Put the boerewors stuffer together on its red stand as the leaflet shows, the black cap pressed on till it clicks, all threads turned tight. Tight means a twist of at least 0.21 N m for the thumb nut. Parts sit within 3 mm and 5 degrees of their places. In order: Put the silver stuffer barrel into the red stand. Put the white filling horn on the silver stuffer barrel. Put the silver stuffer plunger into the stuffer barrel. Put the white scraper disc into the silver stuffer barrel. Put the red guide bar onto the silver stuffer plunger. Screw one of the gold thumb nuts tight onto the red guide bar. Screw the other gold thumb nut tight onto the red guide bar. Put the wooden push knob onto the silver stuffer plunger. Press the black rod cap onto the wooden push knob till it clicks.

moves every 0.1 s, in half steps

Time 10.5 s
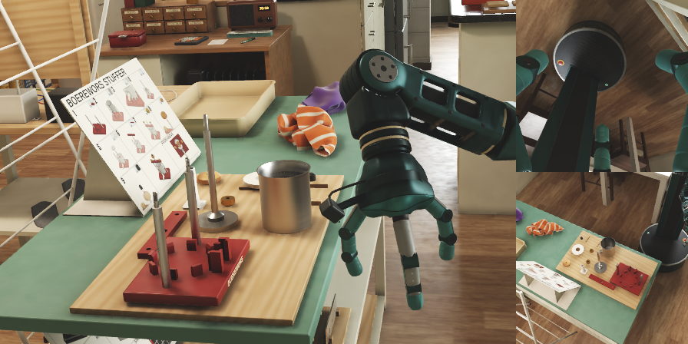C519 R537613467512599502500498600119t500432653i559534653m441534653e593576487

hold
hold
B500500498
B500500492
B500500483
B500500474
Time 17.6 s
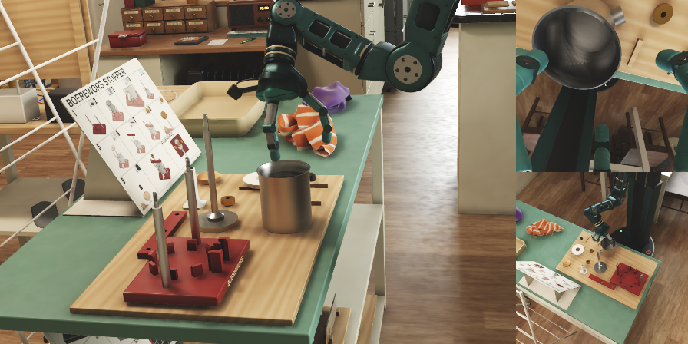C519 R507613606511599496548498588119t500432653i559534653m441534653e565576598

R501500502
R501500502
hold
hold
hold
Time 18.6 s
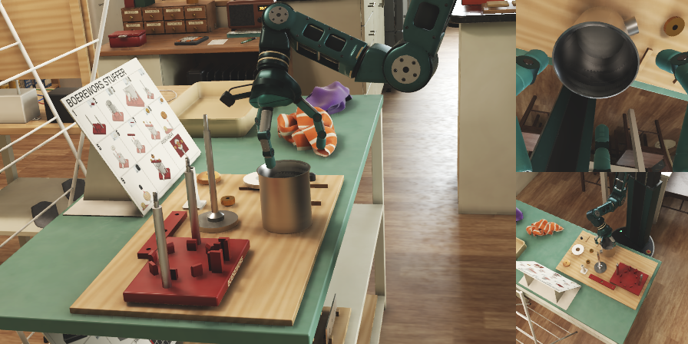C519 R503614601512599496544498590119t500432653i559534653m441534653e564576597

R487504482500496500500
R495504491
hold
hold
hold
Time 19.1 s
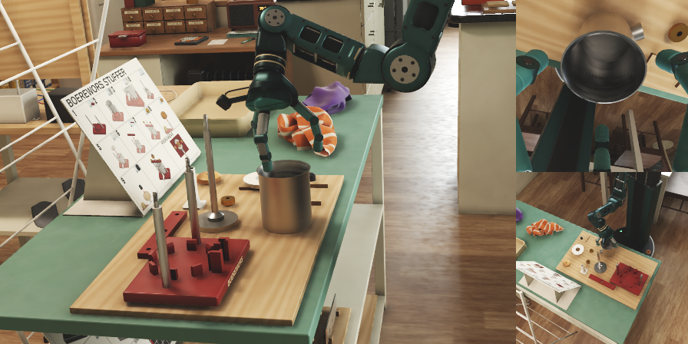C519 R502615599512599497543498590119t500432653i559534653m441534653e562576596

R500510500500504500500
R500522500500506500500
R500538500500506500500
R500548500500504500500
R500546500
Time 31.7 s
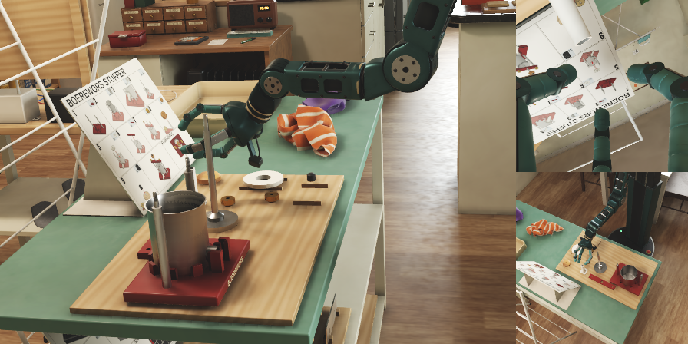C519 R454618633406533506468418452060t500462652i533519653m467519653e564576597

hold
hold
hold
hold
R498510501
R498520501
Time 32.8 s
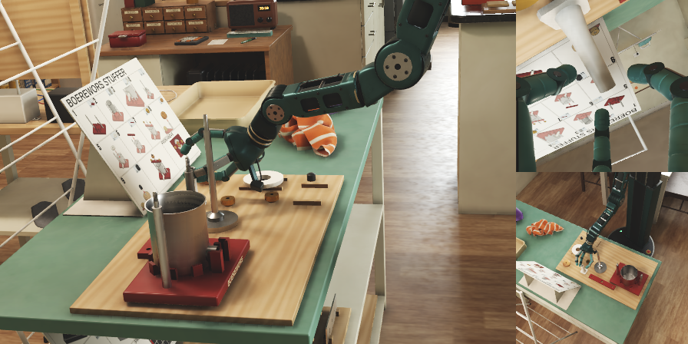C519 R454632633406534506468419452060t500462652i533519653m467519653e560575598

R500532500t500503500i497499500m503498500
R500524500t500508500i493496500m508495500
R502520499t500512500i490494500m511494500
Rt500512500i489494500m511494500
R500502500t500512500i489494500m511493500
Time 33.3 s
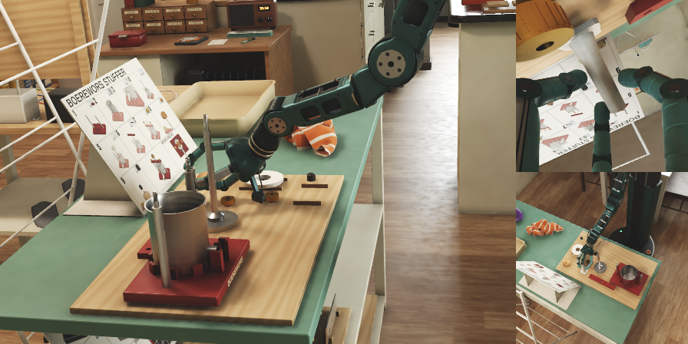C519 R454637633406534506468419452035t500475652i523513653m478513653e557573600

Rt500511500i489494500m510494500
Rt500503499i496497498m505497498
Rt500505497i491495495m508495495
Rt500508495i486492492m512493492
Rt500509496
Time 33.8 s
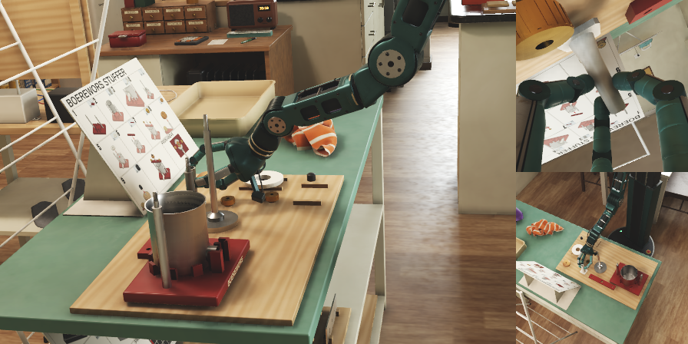C519 R454637633406534506467419452020t500483650i518511652m485508651e557573600

Rt500507497m510494495
Rt500505498i486492493
Rm509495496
Rm509496496
Rm509496496
R500498500m509496496
R500488500m510496495
R502476499502498499500m509496495
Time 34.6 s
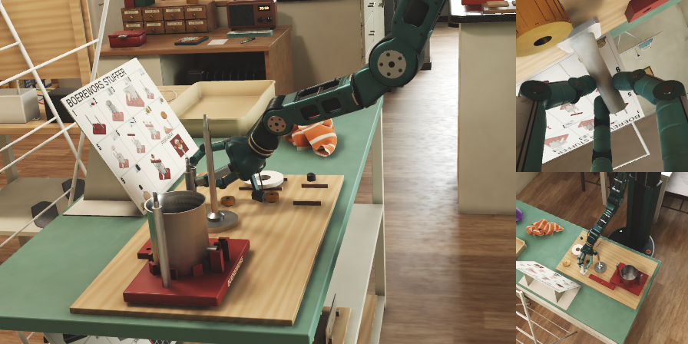C519 R454636633406534506467419452019t500484650i518511652m486508651e558574599

R511462491508492498500m509497496
R525452483517484497500m508498497
R541460471529472494500m508498497
R555476463540464493500m508498497
R561484457544460492500m509498497
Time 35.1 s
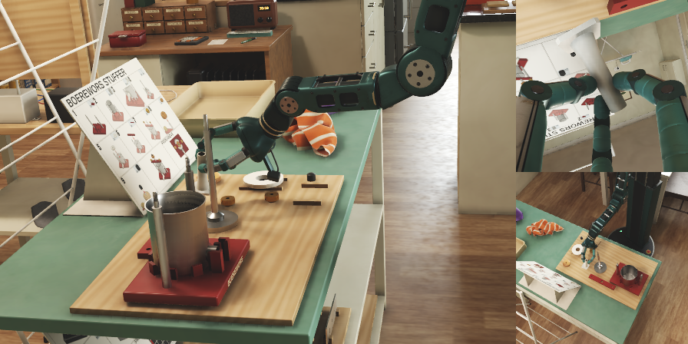C519 R461627628408538497473430434018t500485650i518511652m487508651e571578594

R559486454546458491500t501503499m509499497
R554486450546456491500t501503499m509499496
R550486447546458491500t501503499m509499496
R545486443546458491500t501503499i486491492m509499496
R539484437546458491500m509500496
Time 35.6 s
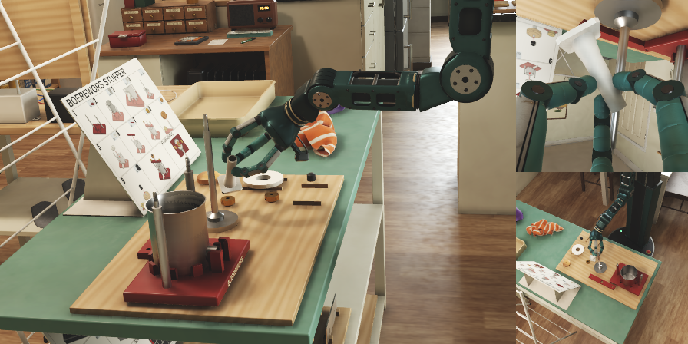C519 R478623612418553480505472404018t500485650i519511652m487507651e589580587

R533482434545458490500m509500496
R529482432543458491500t501503498m508500496
R524482430544456492500t501503499m508500497
R521480429544456492500t501502499m508500497
R517480427545458490500t501502499i485491492m508501497
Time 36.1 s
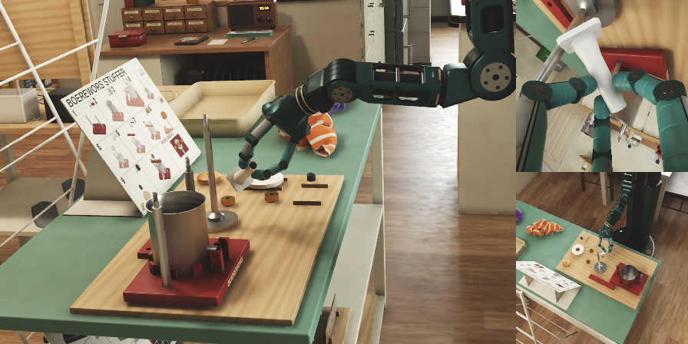C519 R486618593433570477543511410018t500485650i518511652m487508651e598580587

R514480426545458490500t501502499m508501497
R511480424543456491500t501502499m508501497
R506480424543456491500t501502499m508501497
R503480426545458490500t501502499m508501497
R501480427545458490500t501502499m508501497
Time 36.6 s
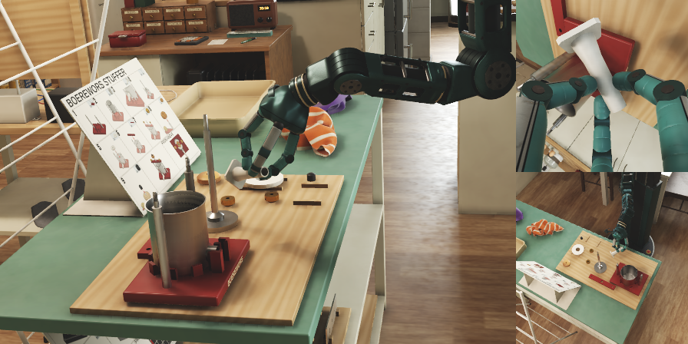C519 R489613573448585487575538446018t500485650i518511652m487508651e595580589

R499480428545458490500t501502499m508502497
R496480430543458491500t501502499m508502498
R494482431543456491500t501502499m508502498
R492484435545456490500t501502499m508502498
R491490438545458490500t501502499m509502497
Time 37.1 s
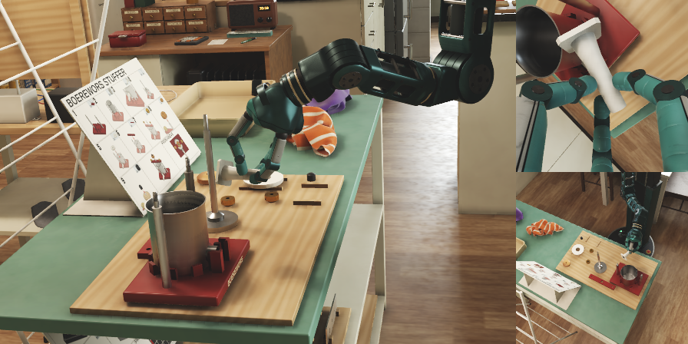C519 R488608555458590507591542498018t500485650i518511652m486508651e583580584

R490504441543460491500t501502499m509502497
R493534449537464492500t501502499m509502497
R494560459528472493500t501502499m509502497
R496576477516484495500t501502499m509502497
R498576492504494500500t501502499m509502497
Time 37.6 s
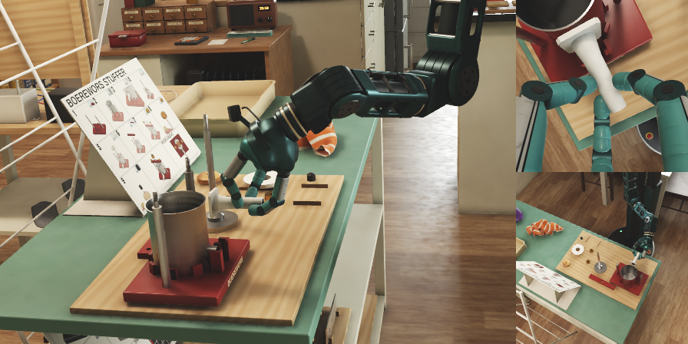C519 R486619543460588524588530536018t500485650i518511652m487508651e575578577

R502558499500498500500t501502499i485491491m509502497
R503536501t501502499m509502497
R500518500t501502499m509502497
R500506500t501502499i485491492m509502497
Rt501502499i485491492m509502497
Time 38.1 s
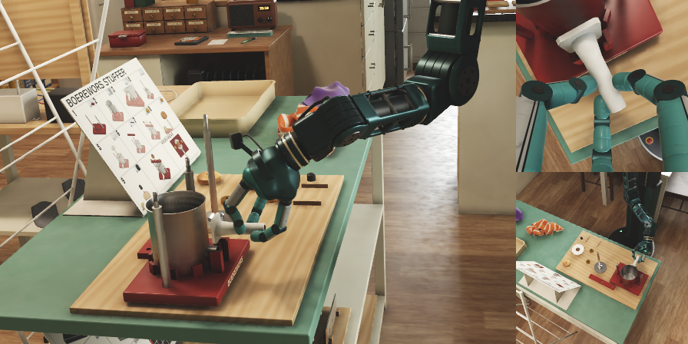C519 R486628542460588524588530537018t500485650i518511651m486508651e576578577

Rt501502499i485491492m509502497
R501500502t501502499i485491492m509502497
R503502501507500500500t501502499i485491492m509502497
R503506498512502500500t501502499i485491492m509502497
R501506497509502499500t501502499i485491492m509502497
R500506500t501502499i485491492m509502497
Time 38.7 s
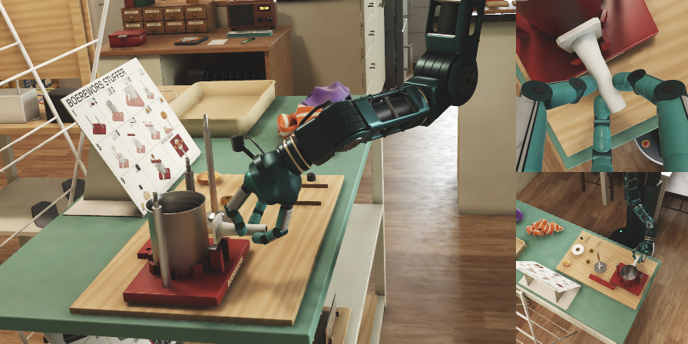C519 R486629543460587529588528537018t500485650i518511651m486508651e575578575

R500506500t501502499i485491492m509502497
R501506502t501502499i485491492m509502497
R500506500t501502499i485491492m509502497
R500508500t501502499i485491492m509502497
R499508498t501502499m509502497
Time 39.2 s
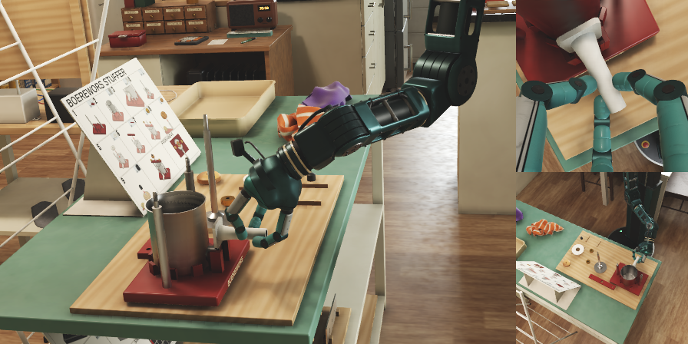C519 R486631543460587529588528537018t500485650i518511651m486508651e574578575

R500510500t501502499m509502497
R500512500t501502499m509502497
R501512502t501502499m509502497
Rt501502499m509502497
Rt501502499m509502497
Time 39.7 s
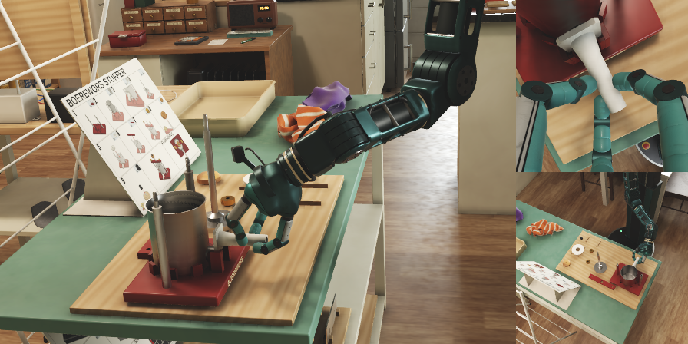C519 R486634543460587529588528538018t500485650i518511651m487508651e574578575

Rt501502499m509502497
Rt501502499m509502497
R500502500t501502499m509502497
R499506498t501502499m509502497
R499512498501502497500t501502499m509502497
R499516498t501502499m509502497
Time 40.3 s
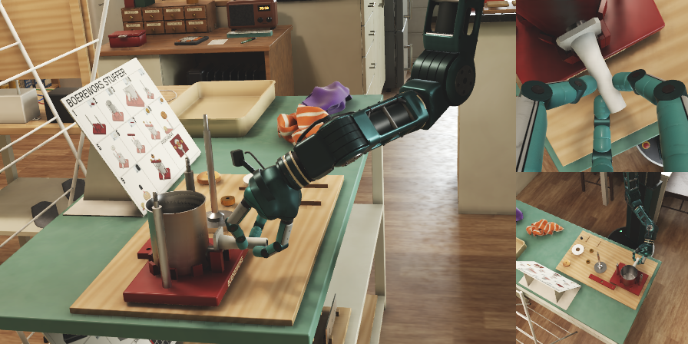C519 R486635542461587530589527537018t500485650i518511651m486508651e573578574

R499518498500500500500t501502499m509502497
R500518500t501502499m509502497
R502518499t501502499m509502497
R500516500t501502499m509502497
R500514500t501502499m509502497
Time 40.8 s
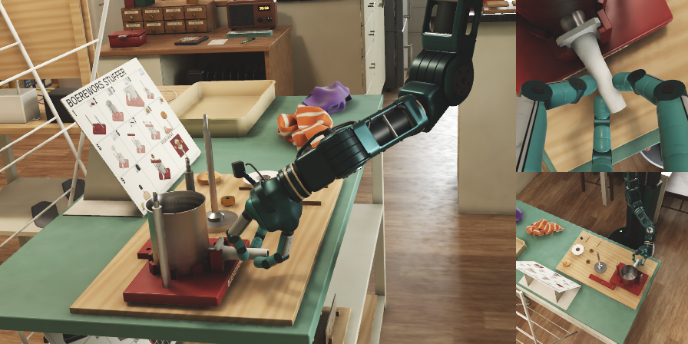C519 R486641542461587530589527537018t500485650i518511651m486508651e572577573

R500508500t501502499m509502497
Rt501502499m509502497
Rt501502499m509502497
Rt501502499m509502497
Rt501501500i488493495m506500498
Ri496498498m502500499
R500502500500502500500t500499500i501500500m499500500
Rt500498500m499501500
Rt500497500i501501500m498501500
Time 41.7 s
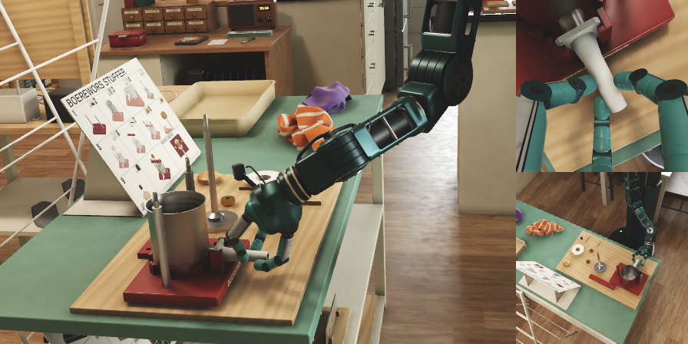C519 R486641542461587530589527536021t500484650i520512652m485508651e572577573

Rt500497500i501501500m498501500
Rt500493501i505503500m493504500
Rt500491501i507504500m490506500
R500496500t500492502i505503501m492505501
R500486500t500495501i502501500
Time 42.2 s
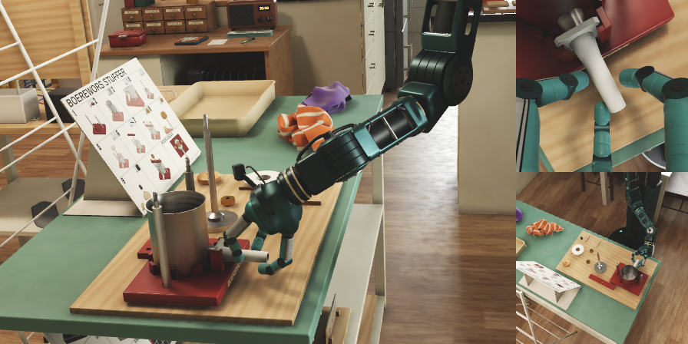C519 R486641542461587530589527536039t500474651i526515652m476514651e572577573

R501472502t500497501i499500500
R498448508499504498500i499499500
R493428516497508499500t500502500i498499500m501499500
R486428536495518499500t500503500i497498500m503498500
R481438558492528495500t500501500i499499500m502499500
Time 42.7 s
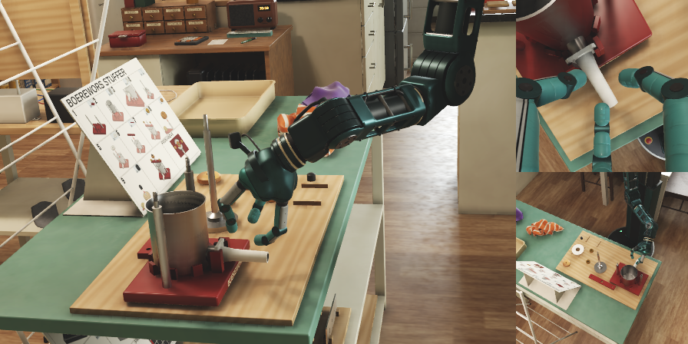C519 R485627546464588530592527529038t500473652i524514652m476514652e573578575

R475448568490534494500t500504499i494497498m506496498
R472454570490536494500t500499500i501500500m499500500
R470454571489534493500t500504499i496498499m504498499
R468448572489532493500t500499500i501500501m499501501
R467442573486532492500t500502500i498499500m502499500
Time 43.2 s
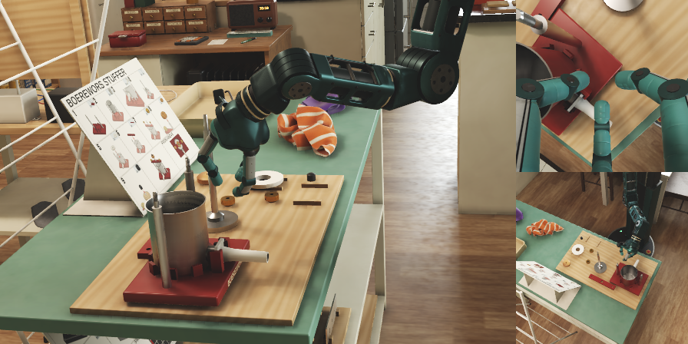C519 R478613566479593529597523496031t500476652i521512651m480512651e565576576

R466440576486532492500t500506498i493496497m507496497
R464438580483532491500t500499501i500500501m499501501
R464436580482530492500
R467438582482528492500
R471440585479526492500i502501501
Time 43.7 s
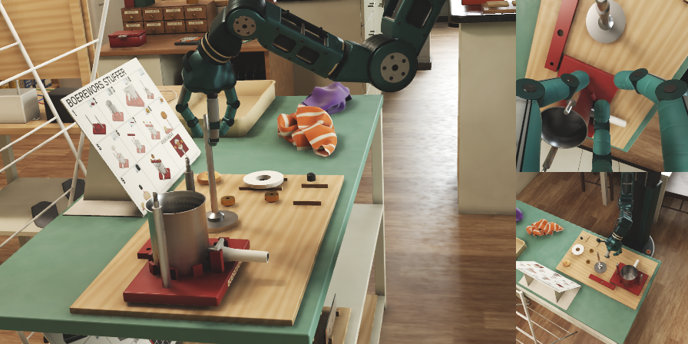C519 R469596587494598516593512465032t500475652i521512652m479512652e548570581

R478450585477524493500
R488464582480520493500
R493480560486514496500
R497492534492508498500
R501498513
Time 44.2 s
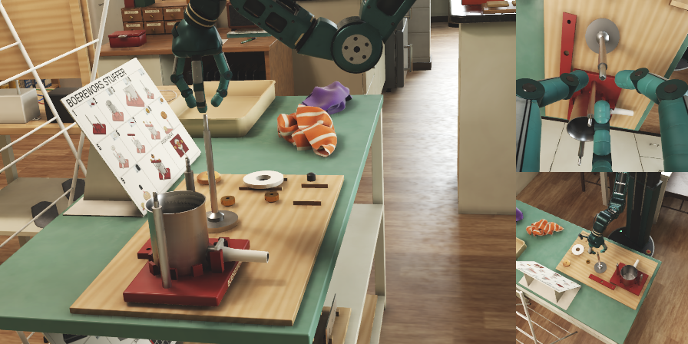C519 R466588605500600500586500449033t500475653i521512653m478512653e538563591

hold
hold
hold
R498512501
R498528501
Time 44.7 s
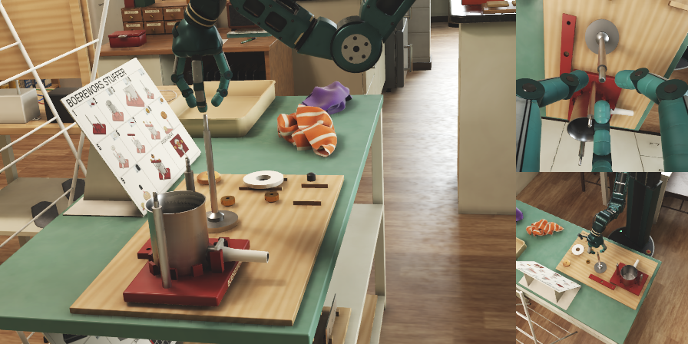C519 R466589605500600500586500449033t500475653i521512653m478512653e538564591

R500544500
R502554499
R502560499
R500560500
R500552500
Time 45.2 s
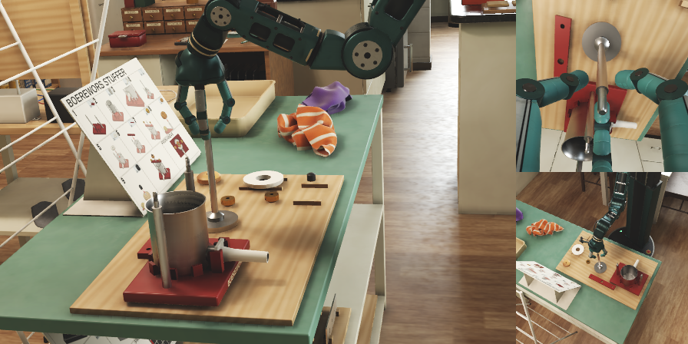C519 R466604605501600500586500449033t500475653i521512653m478512653e543567591

R500542500t500503500i497498500m503498500
R500534500t500505500i495497500m505497500
R500526500t500505500
R500512500t500505500i495497500m505497500
Rt500505500i495497500m505497500
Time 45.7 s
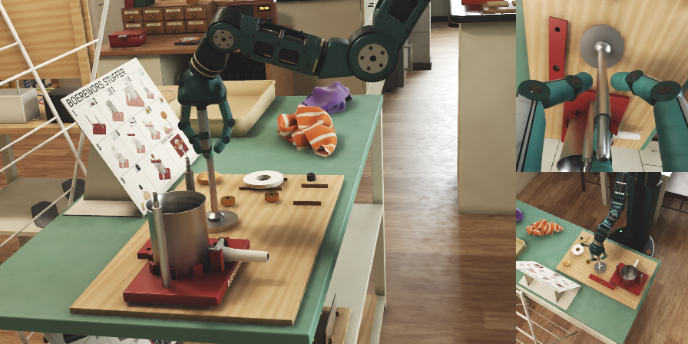C519 R466612605500600500586500449022t500480653i517510653m483510653e545568591

Rt500505500i495497500m505497500
Rt500505500i495497500m505497500
Rt500505500i495497500m505497500
R500500500t500505500i499499500m501500500
Rt500506497i491495495m509495495
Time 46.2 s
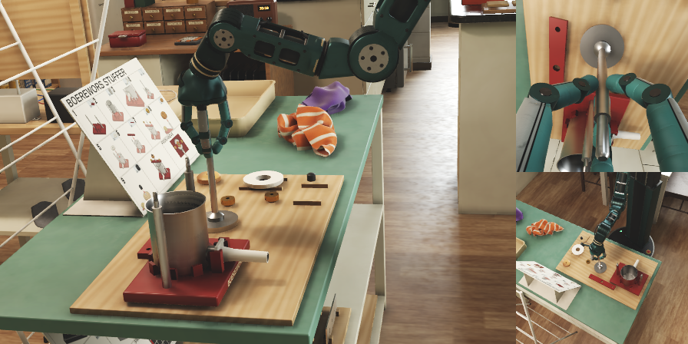C519 R466612605500600500586500449011t500487653i512507654m488507654e545568591

Rt500518489i476486483m524486483
Rt500528480i464479468m536479468
Rt500531478i461478463m538478464
R500496500t500530478
R500486500t500529479
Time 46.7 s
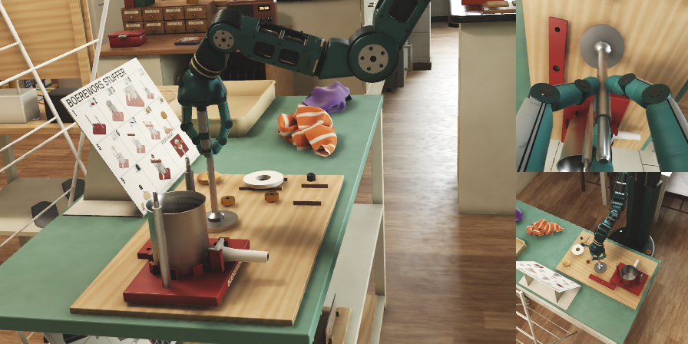C519 R466612605500600500586500449007t500489652i511506652m490506652e545568591

R500470500
R500444500
R500418500
R500402500
R500394500
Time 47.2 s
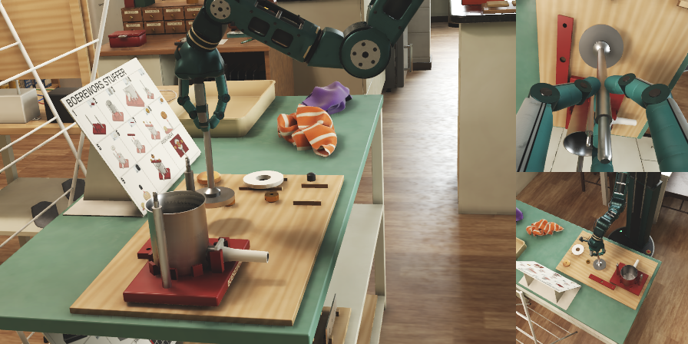C519 R466596605500600500586500449007t500489651i511506652m490506652e541566591

R500394500
R500396496
R494400482
R486406464
R479426441
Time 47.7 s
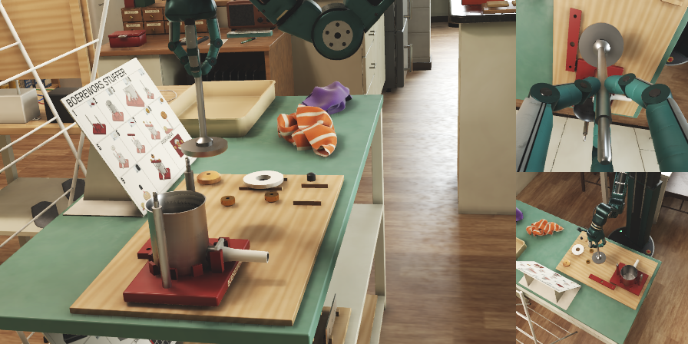C519 R465571603500600500586500449007t500489651i511506652m490506652e528556590

R472446421
R470460411
R472468405
R478472404498500501500
R485472404
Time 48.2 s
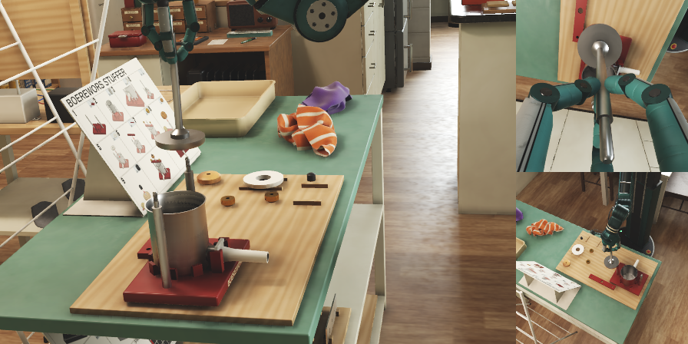C519 R456559577500600500586500449007t500489651i511506652m490506652e520545576

R491476403
R494486404
R498512418
R499540436
R501560462
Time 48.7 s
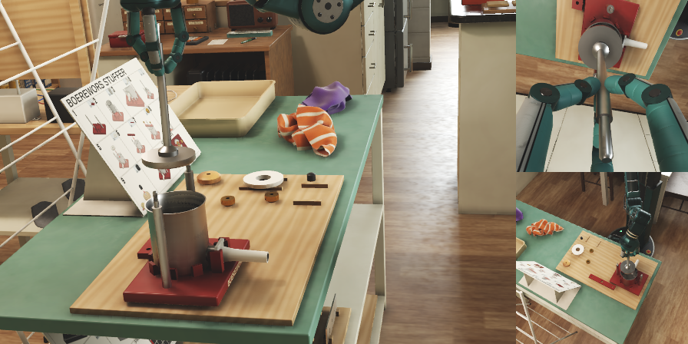C519 R454561553500600500586500449007t500489651i511506652m490506652e521541563

R501564486
R502550499
R501530502
R501512502i461479463m538480464
Ri461479463m538480464
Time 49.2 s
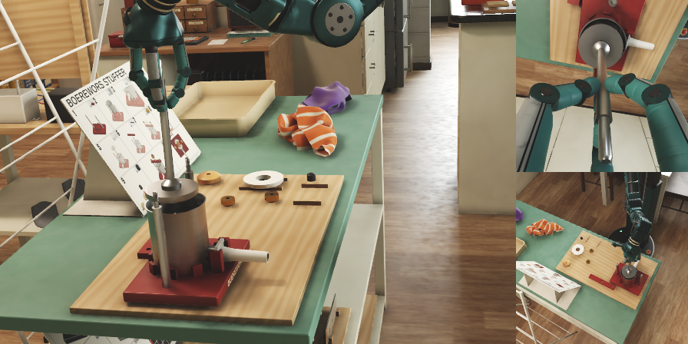C519 R454573552500600500586500449007t500489651i511506652m490506652e524546563

Ri461479463m538480465
Ri461479463m538480465
Ri461479463m538480465
Ri461479463m538480465
R503494501i461479463m538480465
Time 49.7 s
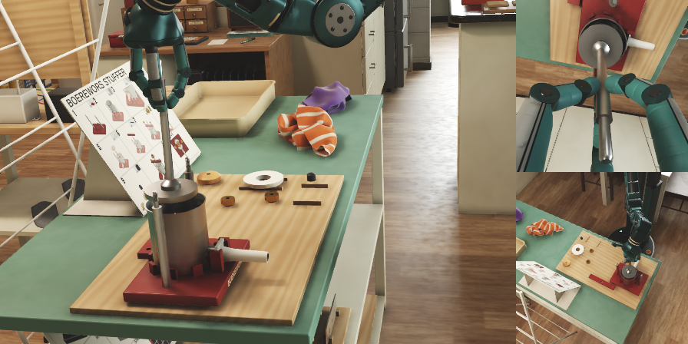C519 R454573552500600500586500449007t500489651i511506652m490506652e524546563

Ri461479463m538480465
Ri461479463m538480465
R503496501i461479463m538480465
Ri461479463m538480465
Ri461479463m538480465
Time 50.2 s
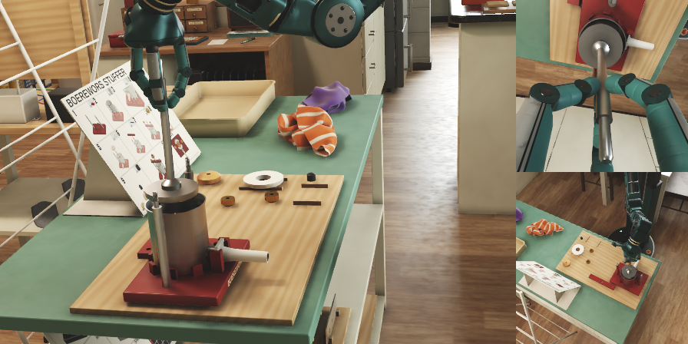C519 R454573552500600500586500449007t500489651i511506652m490506652e524546563

R503500501i461479463m538480465
R503508501501500497500i461479463m538480465
R501516502500500496500i461479463m538480465
R500520500i461479463m538480465
R501524502i461479463m538480465
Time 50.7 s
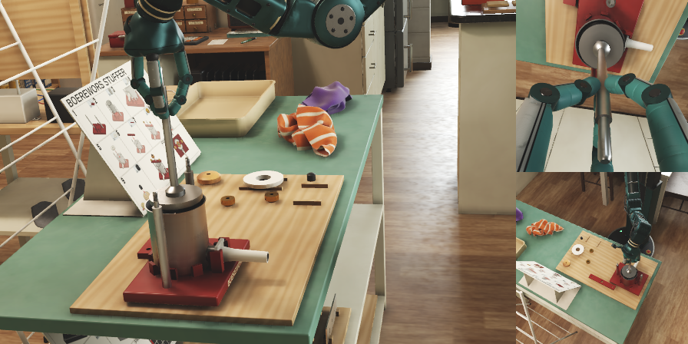C519 R455577552502600500586498449007t500489651i511506652m490506652e525547564

R501528502i461479463m538480465
R501536502t500528480i461479463m538480465
R502548499i461479463m538480465
R502556499i461479463m538481465
R502556499i461479463m538481465
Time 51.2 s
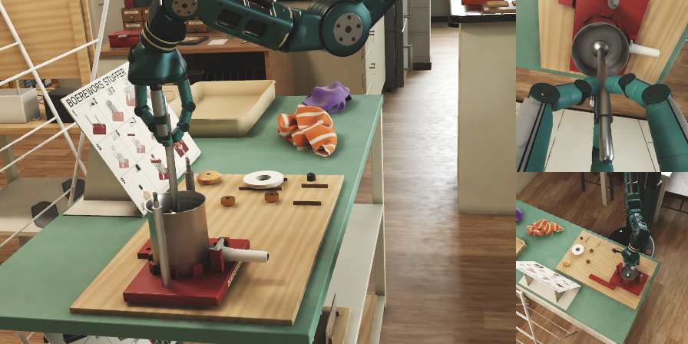C519 R455590552502600500586498449007t500489651i511506652m490506652e528551565

R501556502i461479463m538481465
R501552502i461479463m538481465
R501542502i461479463m539481465
R502526499i461479463m539481465
R502514499i461479463m539481465
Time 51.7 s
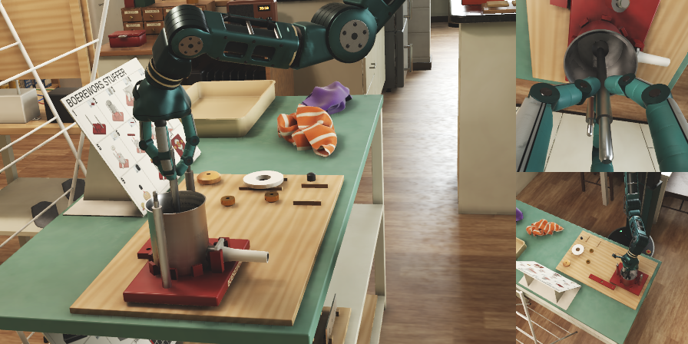C519 R455603552502600500586498449007t500489651i511506652m490506652e530553566

R500510500i461479463m539481465
R501508502i461479463m539481465
Ri461480463m539481465
R503498501i461480463m539481465
Ri461480463m539481465
Ri461480463m539481465
R500502500t500515491i477488484m522489485
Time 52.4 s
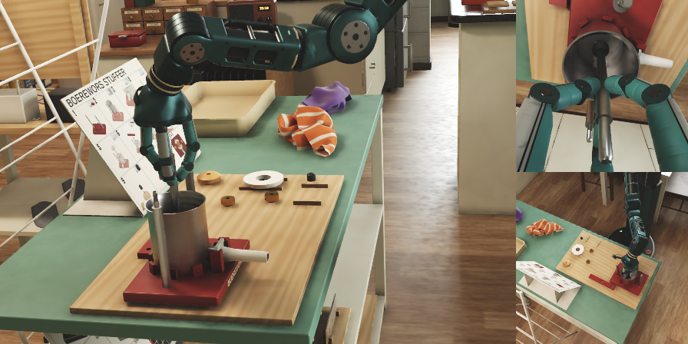C519 R455605552502600500586498449007t500489651i511506652m490506652e530554566

R501502502500502500500t500501500i499500500m501500500
R503500501t500499500i501500500m499500500
Rt500499500i501501500m499501500
Rt500499499i501501499m499500499
Rt500498499i502501499m499501499
